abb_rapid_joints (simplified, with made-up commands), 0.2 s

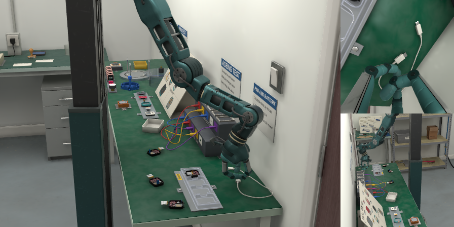R joints 33 26 48 -12 -98 -52, 414 -187 35, 21 26 -94, 93 24 27, 7, tips 0 -6 146, -18 -11 98, -6 4 148. Torso joints 836. Base. Camera 159 -1555 775, 1 94 -35, 100 -1 1
MoveAbsJ [33.2,25.7,48.2,-11.7,-97.7,-52.3], v10, fine, tool0;
g_MoveTo 6.6;
Set_thumb [0.0,-6.3,146.2];
Set_index [-18.4,-10.6,98.5];
Set_middle [-6.2,3.6,147.8];
Set_torso [835.5];
Set_base [0.0,0.0,0.0];

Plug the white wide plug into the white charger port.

MoveAbsJ [33.2,24.3,54.3,-11.8,-102.3,-53.3], v150, fine, tool0;
g_MoveTo 5.7;
Set_thumb [0.0,-5.3,146.5];
Set_index [-18.6,-10.8,99.2];
Set_middle [5.5,-3.7,138.5];
